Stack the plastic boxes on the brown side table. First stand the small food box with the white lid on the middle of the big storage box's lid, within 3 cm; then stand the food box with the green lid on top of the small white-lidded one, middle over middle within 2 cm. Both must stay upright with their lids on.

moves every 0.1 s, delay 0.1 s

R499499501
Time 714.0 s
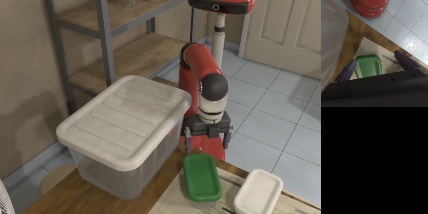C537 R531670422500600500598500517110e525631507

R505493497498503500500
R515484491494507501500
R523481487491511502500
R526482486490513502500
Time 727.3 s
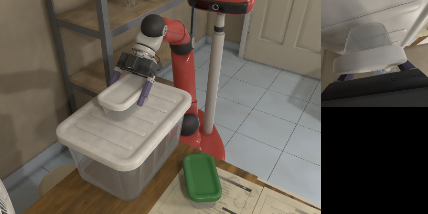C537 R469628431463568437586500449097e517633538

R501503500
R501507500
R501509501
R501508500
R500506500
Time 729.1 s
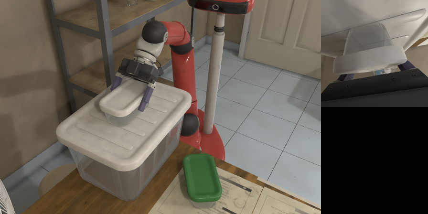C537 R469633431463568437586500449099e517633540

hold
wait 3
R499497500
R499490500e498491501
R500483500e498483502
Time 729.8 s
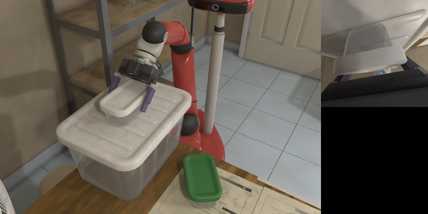C537 R469632431463568437586500449110e517633540

R500480500e499479502
R500483500e500481501
R500488499e500487501
hold
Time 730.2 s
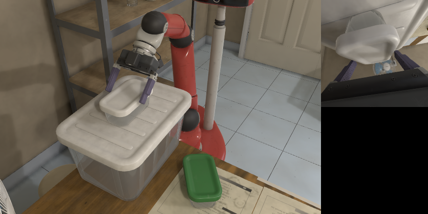C537 R469625431463568437586500449110e517625541

hold
hold
hold
hold
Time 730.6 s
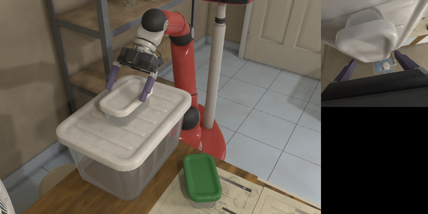C537 R469624431463568437586500449110e516624541

R505489497500499500500
R513479493501498500500
R525479485503496499500
R536486478504493499500
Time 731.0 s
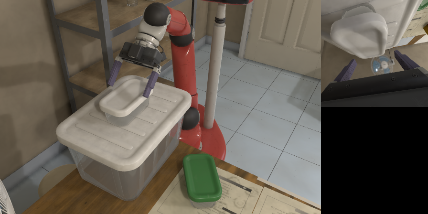C537 R473618429464569437587500451110e517623538

R542495474505491499500
R544502474506489498500
R544508475507488498500
R543513476507488498500
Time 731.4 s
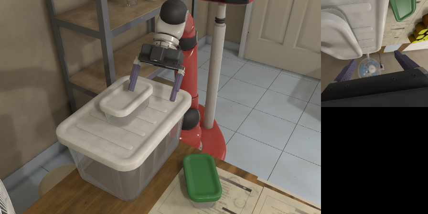C537 R491617418475575439593502464110e519622526

R542519476507488498500
R540523477507487498500
R537529480507487498500
R533533483507488498500
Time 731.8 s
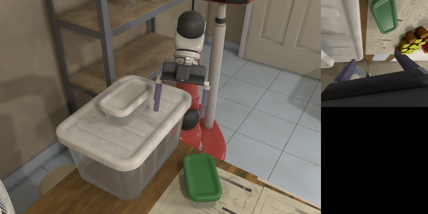C537 R509626408488582444598503482110e522621517

R529538485507488498500
R525542487506489498500
R520544491506490498500
R515546494505491499500
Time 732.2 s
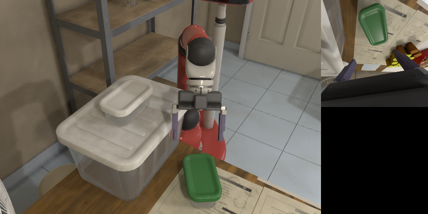C537 R522643401499587451600501499110e524621512

R509546496503495499500
R504543498
R501535500
R500528501
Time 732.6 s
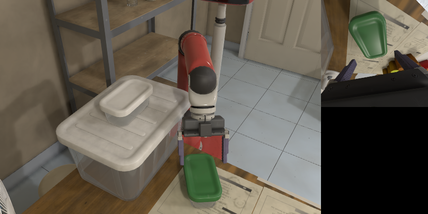C537 R525662399502589455600500505110e524621512

R499515501
hold
hold
R499499501
R499501501500499500500
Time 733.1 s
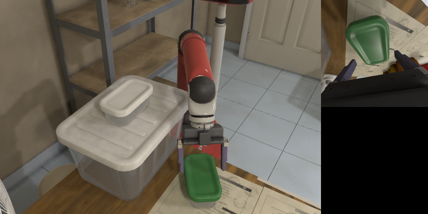C537 R525668399503589455600500505110e524621513

R499512499
R499522497
R499526498
R499523500
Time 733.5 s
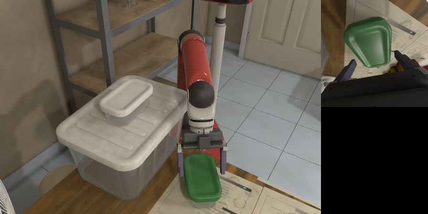C537 R525673399503589455600500506110e524621512

R499517501
R500511501
R500506501
hold
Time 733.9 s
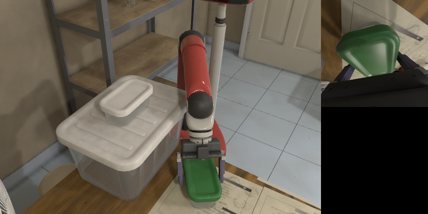C537 R525681398503589455600500506110e524621512

hold
R499499500500500500460
R499499500500500500460
R499499500500500500460
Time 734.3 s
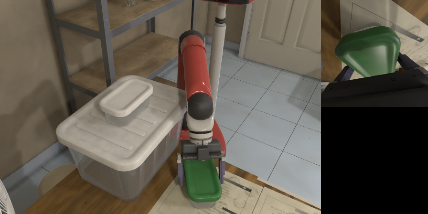C537 R525682398503589455600500506107e524621512

R499499501500500500490
R500499501500500500490
R500499501500500500490
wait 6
R499499501
hold
R499498501
hold
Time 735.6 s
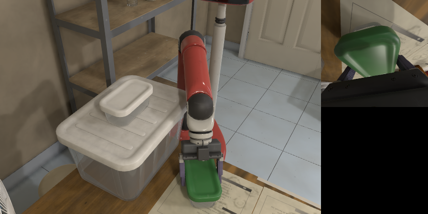C537 R525682398503589455600500506097e524621512

R499499501
hold
hold
R499486501
R499472501
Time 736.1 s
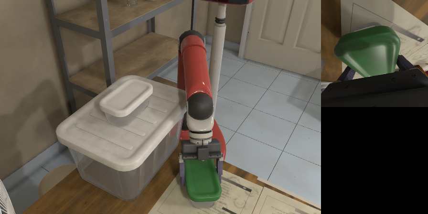C537 R525681399503589455600500506097e524621512

R498460502499501500500
R496453502500503500500
R494447504500506500500
R492447504500508500500
